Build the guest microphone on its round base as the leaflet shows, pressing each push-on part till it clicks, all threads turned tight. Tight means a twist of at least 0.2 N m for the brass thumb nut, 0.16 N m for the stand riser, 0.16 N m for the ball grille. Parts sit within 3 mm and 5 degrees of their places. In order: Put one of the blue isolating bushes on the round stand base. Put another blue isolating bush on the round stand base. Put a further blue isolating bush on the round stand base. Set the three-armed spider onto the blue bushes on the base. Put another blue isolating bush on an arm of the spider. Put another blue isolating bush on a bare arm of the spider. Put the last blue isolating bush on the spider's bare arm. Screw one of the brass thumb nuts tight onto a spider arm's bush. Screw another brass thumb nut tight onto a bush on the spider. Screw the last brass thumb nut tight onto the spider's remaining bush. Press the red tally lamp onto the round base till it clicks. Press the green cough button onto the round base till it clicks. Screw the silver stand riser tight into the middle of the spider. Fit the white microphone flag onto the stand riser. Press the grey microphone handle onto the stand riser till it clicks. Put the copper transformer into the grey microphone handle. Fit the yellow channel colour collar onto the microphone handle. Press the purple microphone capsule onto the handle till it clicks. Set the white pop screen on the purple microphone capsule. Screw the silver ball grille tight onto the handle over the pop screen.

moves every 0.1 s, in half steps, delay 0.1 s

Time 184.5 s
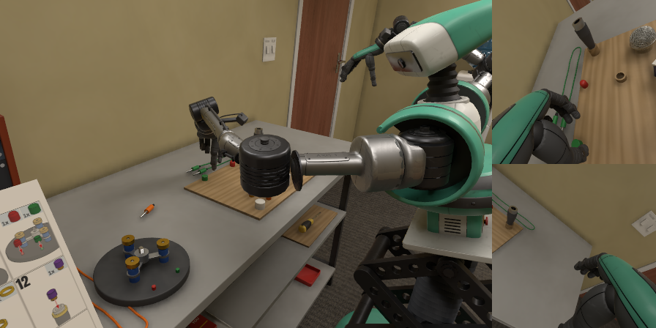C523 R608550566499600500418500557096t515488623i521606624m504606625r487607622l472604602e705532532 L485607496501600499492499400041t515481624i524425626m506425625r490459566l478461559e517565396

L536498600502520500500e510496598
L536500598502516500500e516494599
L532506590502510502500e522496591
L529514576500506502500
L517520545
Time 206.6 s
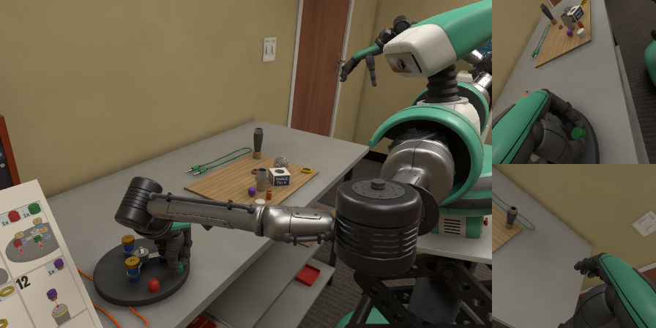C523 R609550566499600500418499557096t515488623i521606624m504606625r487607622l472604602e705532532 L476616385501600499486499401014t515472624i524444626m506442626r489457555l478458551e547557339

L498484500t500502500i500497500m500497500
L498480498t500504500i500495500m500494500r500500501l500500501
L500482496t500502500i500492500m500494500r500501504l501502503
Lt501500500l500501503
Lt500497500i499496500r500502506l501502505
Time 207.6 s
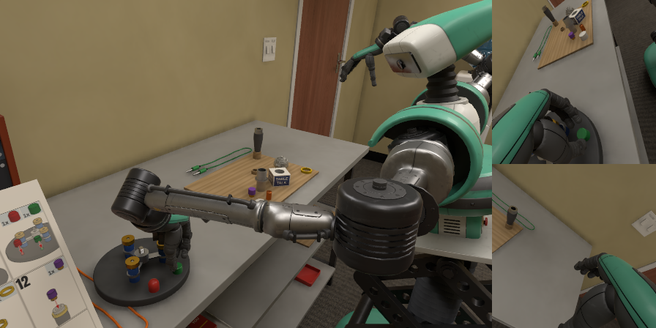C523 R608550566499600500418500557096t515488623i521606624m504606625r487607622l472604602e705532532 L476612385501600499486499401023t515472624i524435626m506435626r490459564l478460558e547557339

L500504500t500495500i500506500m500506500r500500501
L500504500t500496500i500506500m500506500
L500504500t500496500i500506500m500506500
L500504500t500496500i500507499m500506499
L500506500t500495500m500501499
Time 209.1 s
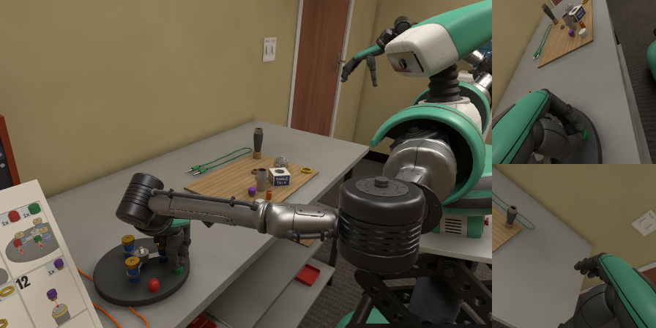C523 R609550566499600500418499557096t515488623i521606624m504606625r487607622l472604602e705532532 L476614385499600500487499401001t514463624i524449625m506445626r490460562l478460556e547557339

L500520496t503484494m500509495
L500506496t503483494i498507497m499510495r500499498l501500499
L500494496t503482494
L500490498t503481493i498508496m499511494l500500499
Lt503480492i497509496m500512494
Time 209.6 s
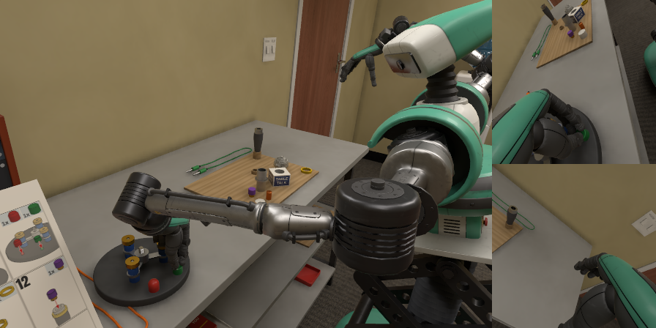C523 R608550566499600500418500557096t515488623i521606624m504606625r487607622l472604602e705533532 L476614385501600499486499401000t514462624i524448625m506445626r490459559l479460554e547558339

hold
Lt503479491i497511495m499513493r500499499l500499499
hold
Lt502495497i500501499m500499498r500500501l501500501
L500504500t501516502i501484502m501482502r500502503l501501504
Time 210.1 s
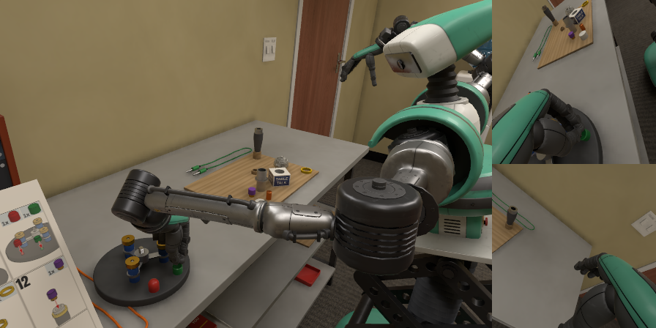C523 R609550566499600500418499557096t515488623i521606624m504606625r487607622l472604602e705532532 L476613385501600499486499401000t515455622i524450624m505450624r490458558l478459553e547557339

Lt500530503i501473501m501473502r500501503l501502506
L500500500t500530503i500478501m501475502
L500496500i499483499m500485500r500500502
L500494500r500500502
L502486506m500498500l500500501
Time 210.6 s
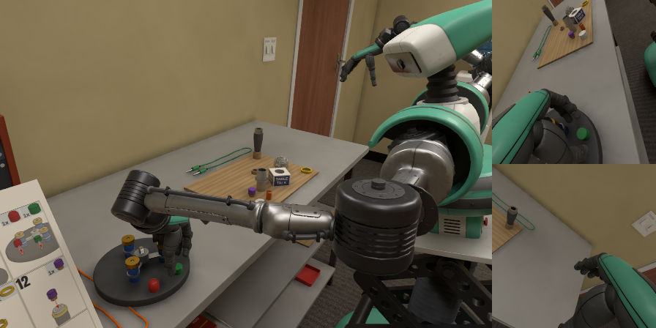C523 R608550566499600500418499557096t515488623i521606624m504606625r487607622l472604602e705532532 L476613385501600499486499401046t515484625i524424626m506422626r490459562l479461559e547557339

L507478516r500500502
L521476543500502500500r500500502
L532482570500506500500
L539488588500510500500r500501502
L542492594502512500500
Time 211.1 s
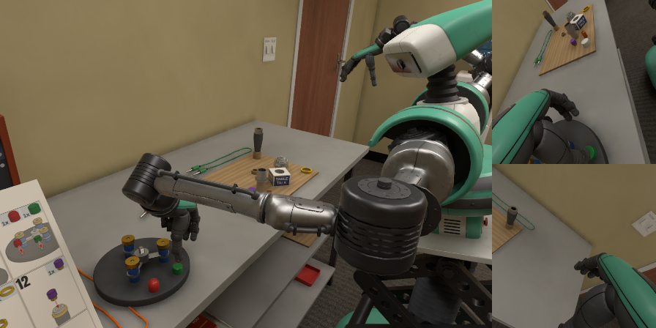C523 R608550566499600500418499557096t515488623i521606624m504606625r487607622l472604602e705532532 L480608393501600499484499401052t515487624i524420625m506420625r490459565l479461560e548557338

L544492595502514500500
L544492595500516500500
L544490595500518500500
L542490594502518500500
L542488594502518500500
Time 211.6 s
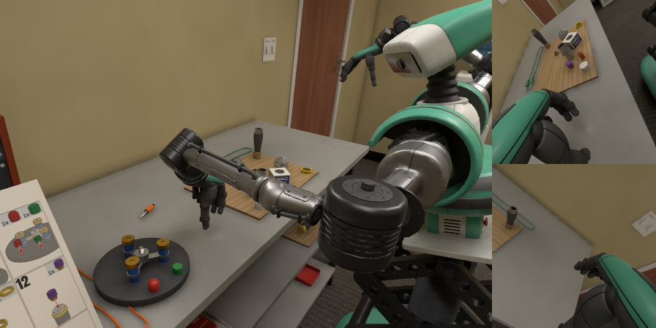C523 R608550566499600500418499557096t515488623i521606624m504606625r487607622l472604602e705532532 L491606418500600499471499404052t515487624i524420625m506420625r490460566l479461560e543559342

L542488594502518500500
L544488594500518500500
L544486595500516500500e455516553
L542484596500514500500e457512555
L542482594502514500500e458512561
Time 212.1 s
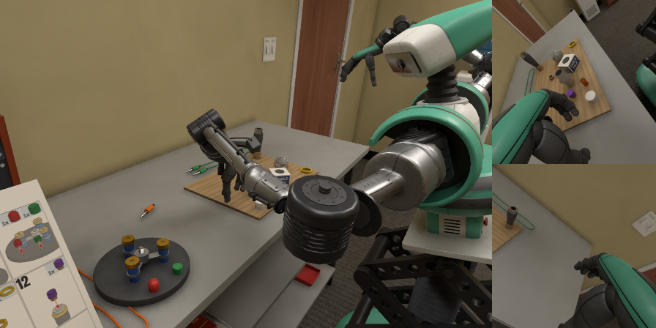C523 R608550566499600500418499557096t515488623i521606624m504606625r487607622l472604602e705532532 L502603442500600499456499410052t515487624i524420625m506420625r490460566l479461560e532565353

L544484592502510500500e462514562
L544482594502506500500e464510566
L544480594
L544482592
L539488584
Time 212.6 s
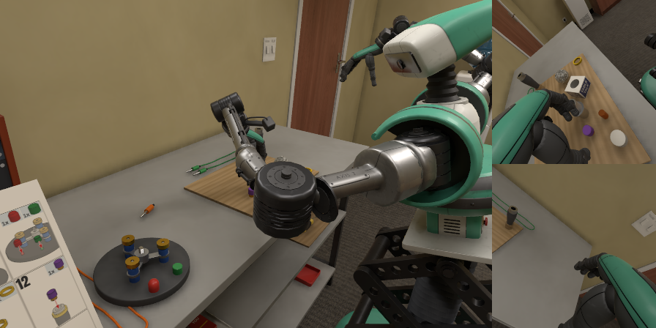C523 R608550566499600500418499557096t515488623i521606624m504606625r487607622l472604602e705532532 L513599467500600499449499414052t515487624i524420625m506420625r490460566l479461560e522567370

L534498572500500500500
L521512543
L509520515
L500518500
hold
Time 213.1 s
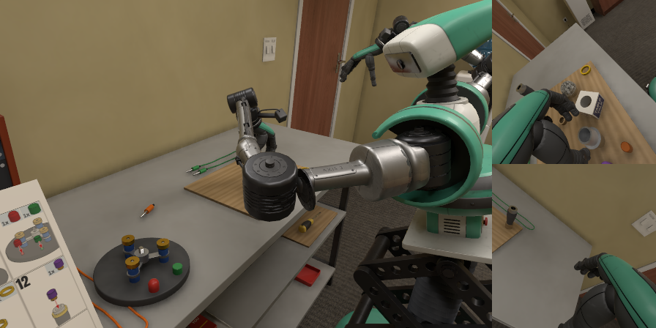C523 R608550566499600500418500557096t515488623i521606624m504606625r487607622l472604602e705532532 L520600481500600499450499414052t515487624i524420625m506420625r490460566l479461560e519569383

hold
hold
L502514500t500497500i500503500m500503500
L502530500t500495500i500505500m500505500
L502536500m500505500e502506494
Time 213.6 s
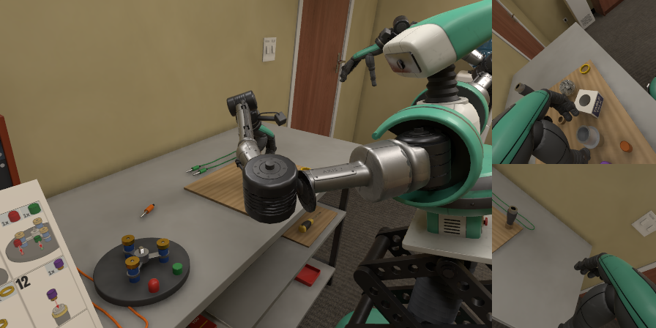C523 R608550566499600500418499557096t515488623i521606624m504606625r487607622l472604602e705532532 L520601481500600499450500414051t515486624i524420625m506420625r490460566l479461560e519570382

L500528500t500496500i500505500m500505500
L500516500t500496500i500504500m500505500
Lt500496500i500504500m500505500
Lt500496500i500504500m500505500
Lt500496500i500504500m500505500
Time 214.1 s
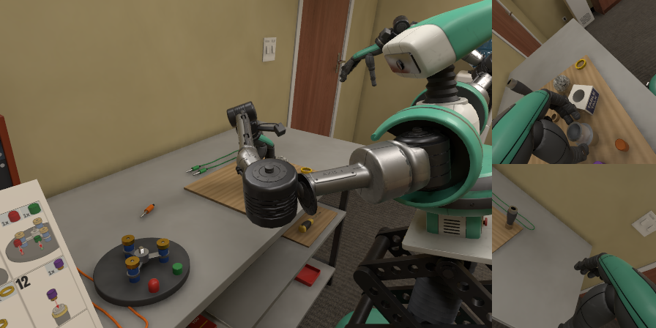C523 R608550566499600500418499557096t515488623i521606624m504606625r487607622l472604602e705533532 L520608481500600499449499414037t515480625i524428625m506429625r490460566l479461560e519571381

Lt500496500i500504500m500505500
Lt499495500i500504500m500505500
Lt499495500i500504500m500505500
Lt499500500i500504501m500501500
Li500504500
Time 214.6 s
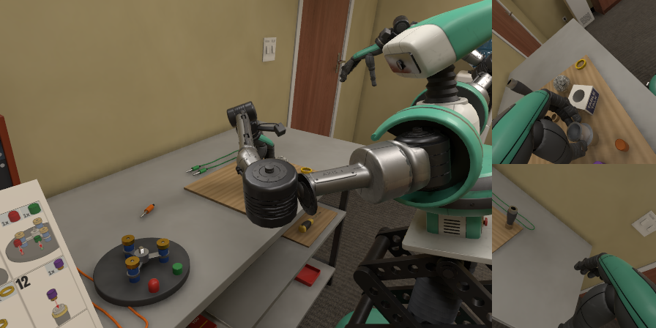C523 R608550566499600500418500557096t515488623i521606624m504606625r487607622l472604602e705532532 L521608481500600499449500414026t515475625i524434625m506435626r490460566l479461560e519571381

Li500505500m500500499
Lt500494499i500502499m500503499
Lt501488498i500503499m500505498r500499498l500500498
Lr500500497
Lt502488497i499505499m500506498l501500497
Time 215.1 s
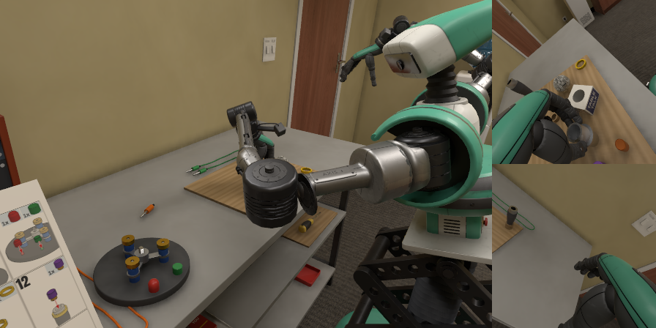C523 R608550566499600500418500557096t515488623i521606624m504606625r487607622l472604602e705532532 L520608481500600499449500414024t515475625i524436625m506435625r490460566l479461559e519571381

Lr500500497
Lt501488497r500500497l501499497
Li499506498m500507498r500500497
L500496500r500500497l500500498
L500482500500498500500r500500497l500500498
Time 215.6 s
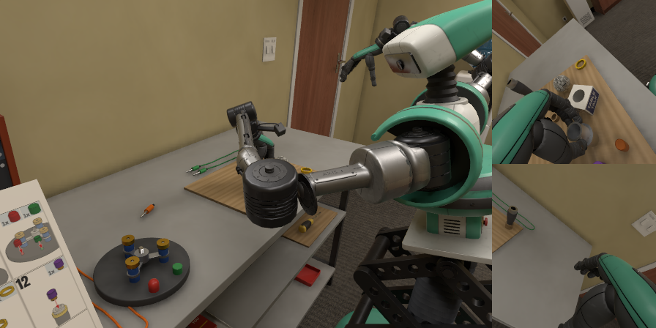C523 R608550566499600500418500557096t515488623i521606624m504606625r487607622l472604602e705532532 L520608481500600499449500414023t516474624i524436626m506435626r491460561l479460555e519571381

L498464494500494500500
L484446475500484500500r500499498l500499498
L471438450500472500500l500499498
L460446430500466500500t500486497m499508497r499499498
L453460423500464500500t500485496i499507498r499499499l500499499
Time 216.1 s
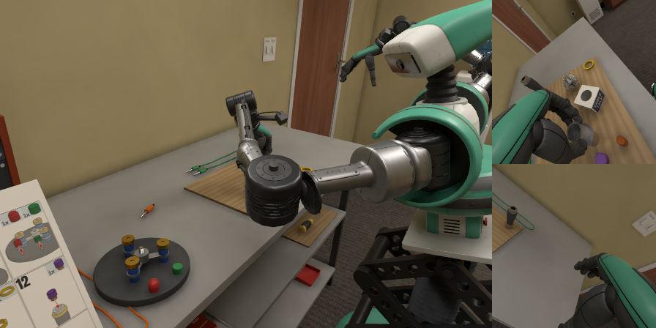C523 R608550566499600500418500557096t515488623i521606624m504606625r487607622l472604602e705532532 L517598477500600499460500409023t516474624i524437625m506435626r491459558l479459552e520568376

L451474423500462500500r499499499
L453480427500462500500r500498499
L456486429498462500500t501485496
L456486433498462500500
L458488434500464500500
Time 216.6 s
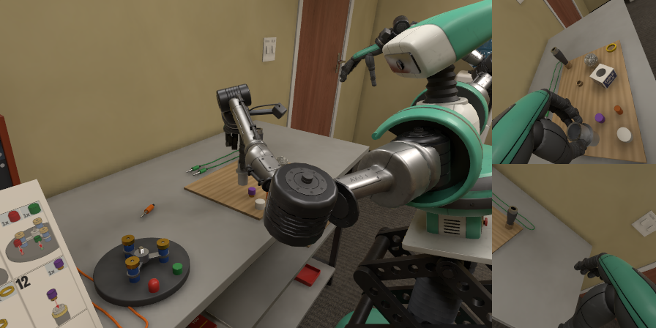C523 R608550566499600500418500557096t515488623i521606624m504606625r487607622l472604602e705533532 L505591457500600500492500400022t515473624i524437625m506436626r490457556l478458551e529563358

L458490436500464500500
L458490436498462500500
L458490436498462500500
L458492436500462500500
L458492438500462500500m500509496
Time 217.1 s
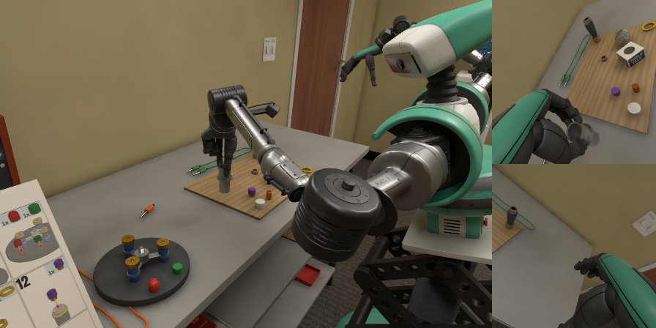C523 R608550566499600500418500557096t515488623i521606624m504606625r487607622l472604602e705533532 L494588440501600500526499403022t515473624i524437625m506436626r490457556l478458551e538560346

L458492438498462500500
L458492438498464500500
L458494436500464500500
L456494437500462502500
L454494435498462502500
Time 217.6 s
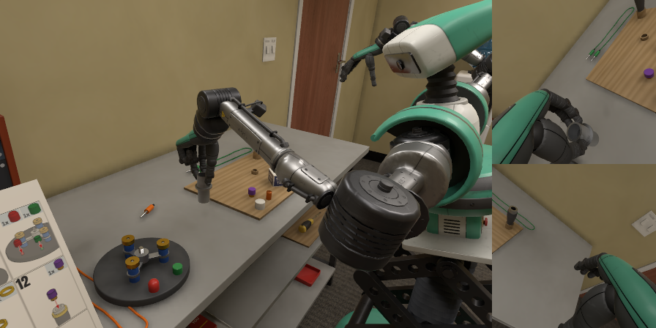C523 R608550566499600500418500557096t515488623i521606624m504606625r487607622l472604602e705533532 L483587424501600500557499418022t515474624i524437625m506436625r490457556l478458551e546557340

L454492433498462500500
L452494431500462500500
L449494427500462500500e508502494
L445496421500464500500
L441498419498464500500
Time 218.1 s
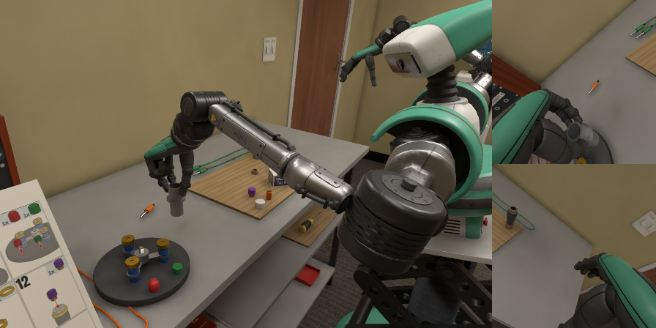C523 R608550566499600500418500557096t515488623i521606624m504606625r487607622l472604602e705532532 L470585406501600500582499442022t515474624i524437625m506436625r490457556l478458551e550555337

L443508423498466500500
L452514435498474502500
L471524460500484502500
L489526485
L500518500
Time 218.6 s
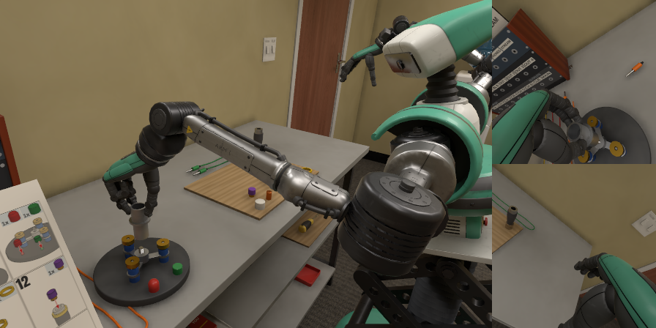C523 R608550566499600500418500557096t515488623i521606624m504606625r487607622l472604602e705532532 L457588389501600500594499465022t515474624i524437625m506436625r490457556l478458551e550555337

hold
hold
hold
hold
L500502498
L500508498
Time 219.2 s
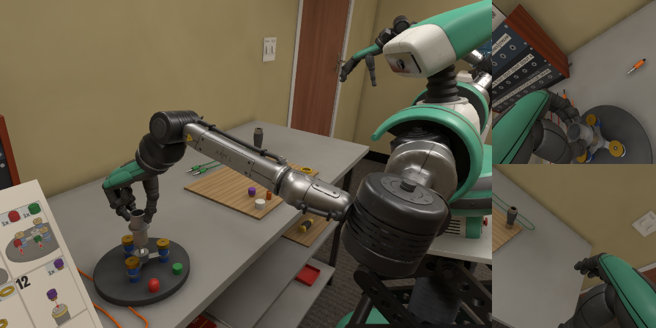C523 R608550566499600500418500557096t515488623i521606624m504606625r487607622l472604602e705532532 L457591389500600500594500465022t515474624i524437625m506436625r490457556l478458551e551555336

L502510500
L502510500
L500510500
L500510500t499485496
L500510500
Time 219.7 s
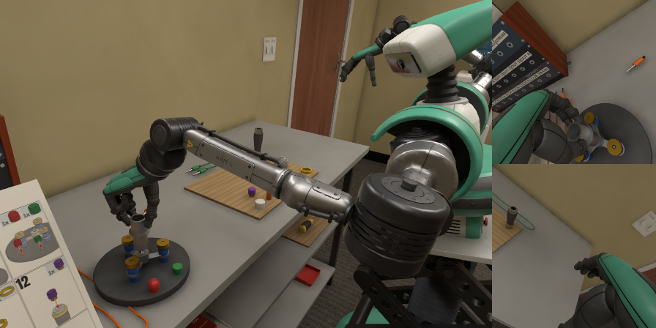C523 R608550566499600500418500557096t515488623i521606624m504606625r487607622l472604602e705532532 L457593388500600500594500465022t515474624i524437625m506436625r490457556l478458551e551555336

L500510500
L502510500
L502508500
hold
L500498500
hold
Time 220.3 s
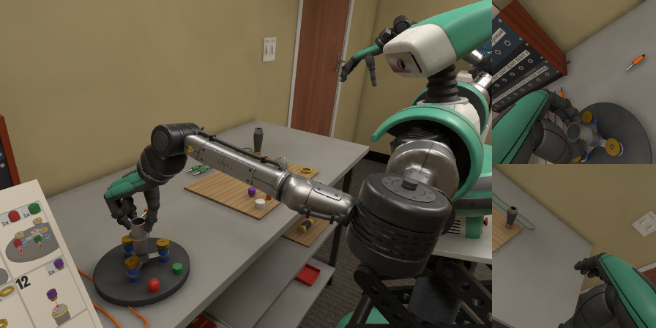C523 R609550566499600500418499557096t515488623i521606624m504606625r487607622l472604602e705532532 L457595389500600500594500465022t514474624i524437625m506436625r490457556l478458551e552555336

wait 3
Lt502485496
L500500500t501491498i499504499m500505498
L500502500t500499500i500501500m500501500
Lt499501500i500499500m500499500
L500500500t500501500i500498500m500498500
L505500486t500502500i500498500m500498500
L514498459t500502500i500497500m500497500
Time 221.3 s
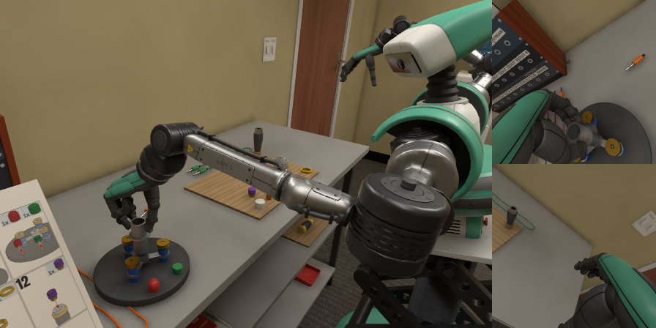C523 R608550566499600500418500557096t515488623i521606624m504606625r487607622l472604602e705532532 L457595389500600500594500465026t514476625i524435625m506434625r490457556l478458551e551555336

L524496466t500507500i500491500m500492500r500502502l500501502
L535498522t500505500i498495499m500492500r500501504l500501503
L520500565t501503500i497502498m500495500l501503504
L478500569i498507498m501501499r500501506l501501505
L445498523i499503499m502507498r500501505l500500503
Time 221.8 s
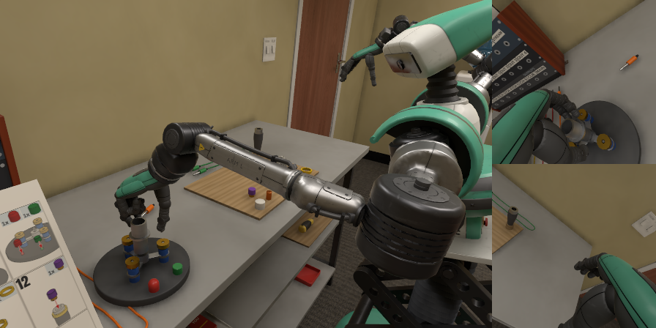C523 R608550566499600500418499557096t515488623i521606624m504606625r487607622l472604602e705532532 L461595392500600500594500465044t515481625i524423625m505422626r490458560l479461555e554554334

L443498455i500502501r500501505l500500503
L477502419m500501500r500500502
L527500424t493496499r500500502
L557500474t491492499l500500501
L559500546t498498500
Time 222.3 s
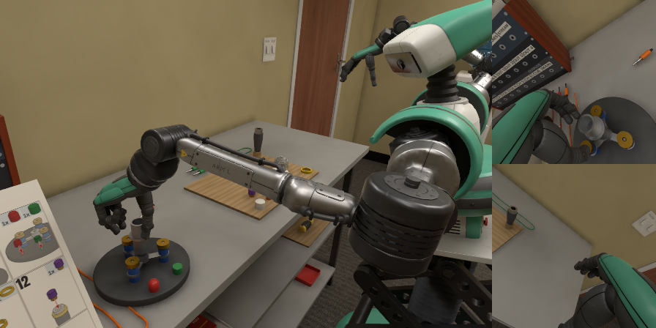C523 R608550566499600500418499557096t515488623i521606624m504606625r487607622l472604602e705532532 L457595382500600500594500465041t516482624i523426626m506426625r490460566l479461558e552554336

L525500583
L479500577i501511499
L448500527t501500500i500505499
L443498455i500501500
L475502419i500499500
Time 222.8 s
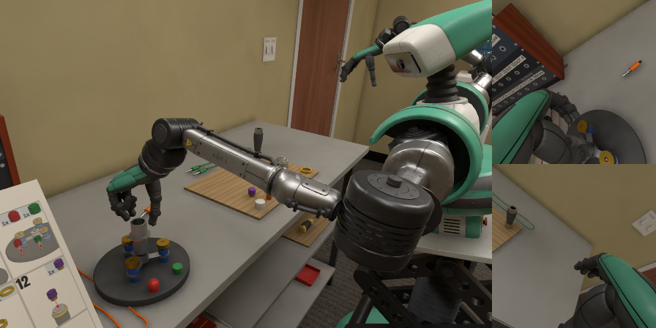C523 R609550567499600500418500557096t515488623i521606624m504606625r487607622l472604602e705532532 L455595393501600500594499465040t516481625i523427625m506426625r490460566l478461559e548556338

L525500424t493497499e548484471
L557500474t491492499
L559500546t498498500
L527500583
L479500577t501501500i501511499
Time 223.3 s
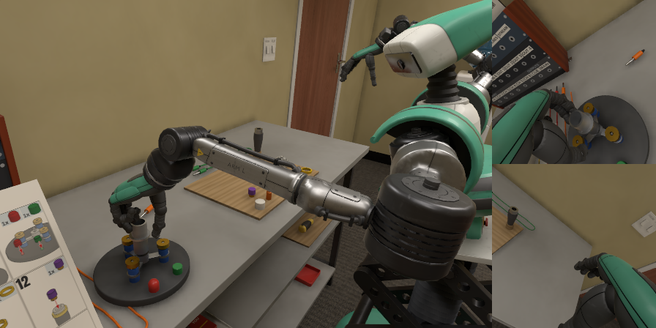C523 R608550565499600500418499557096t515488623i521606624m504606625r487607622l472604602e705532532 L461595387499600500594501466046t514480624i523418626m505420626r490460566l478461559e556553333

L447500525i501505500
L441500454i501501500
L475502419
L526500426i500499500
L557500476t492492499
